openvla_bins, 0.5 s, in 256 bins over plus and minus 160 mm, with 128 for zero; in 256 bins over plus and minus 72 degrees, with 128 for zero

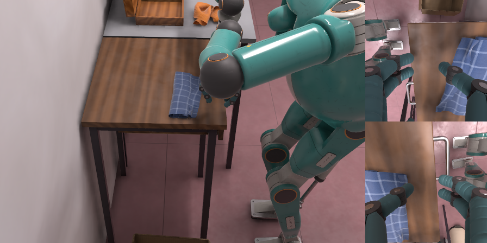R 122 -176 1494, -9 73 68, 99 11 1, 36, tips 0 -27 145, 12 26 146, -12 26 146. L 108 -67 1373, -7 72 69, -99 -10 1, 36, tips 0 27 145, 12 -26 146, -12 -26 146. Base. Camera 1693, 2 -73 -68

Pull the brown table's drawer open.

129 127 127 128 128 128 73 128 128 128 128 128 128 128 128 128 128 127 127 128 128 128 74 128 128 128 128 128 128 128 128 128 121 127 127
